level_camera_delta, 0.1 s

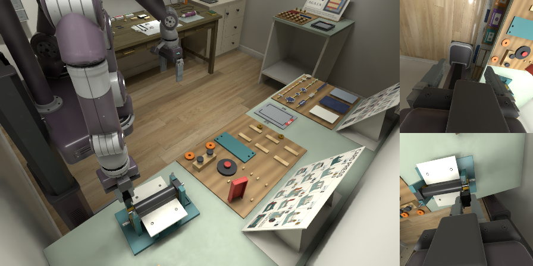R -187 620 385, 0 100 1, -81 1 -58, 23. L -97 530 919, 0 100 0, 70 0 -72, 94. Base. Camera 1679, 3 69 72, 100 -5 0

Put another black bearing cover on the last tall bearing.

R502507502500500500490 L502501502500500500500
